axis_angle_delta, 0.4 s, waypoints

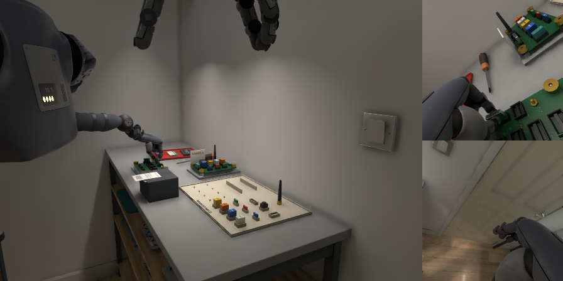R 400 -270 454, 0 0 -100, 100 0 0, 96, tips 15 -12 123, 21 106 124, 4 106 125, -13 107 122, -28 104 102. L 221 702 51, 11 13 -99, -87 -46 -16, 0, tips 15 -44 122, 15 -59 127, 6 -45 62, -11 -43 56, -22 -42 51. Base. Camera 390 -574 414, 6 97 -21, 100 -6 0

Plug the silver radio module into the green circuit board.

right position: -0.1 0.0 0.0
left position: -0.1 0.2 0.0; rotation: 0.83 -0.33 0.45 0.3; gripper: 0.0; thumb: 0.3 -1.9 -0.9; index: 0.4 2.1 -0.8; middle: 0.0 0.0 0.1; ring: 0.0 0.0 0.0; little: 0.1 0.1 0.1
base: 0.0 0.0 0.0
